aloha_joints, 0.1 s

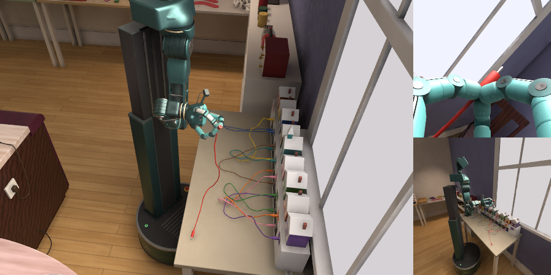R joints 63 1 143 94 -95 44, 419 -160 554, 99 -12 10, -13 -98 16, 1, tips 0 -10 137, 5 3 134, -9 5 137. Torso joints 826. Base. Camera 939 -867 1309, -47 57 -67, 77 64 2
[1.103, 0.025, 2.492, 1.637, -1.650, 0.761, 0.01, 0.000, -0.010, 0.137, 0.005, 0.003, 0.134, -0.009, 0.005, 0.137, 0.826, 0.000, 0.000, 0.000]

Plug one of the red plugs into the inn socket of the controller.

[1.011, -0.105, 2.500, 1.673, -1.668, 0.823, 0.00, 0.000, 0.000, 0.130, -0.005, -0.003, 0.126, 0.005, -0.003, 0.125, 0.826, 0.000, 0.000, 0.000]
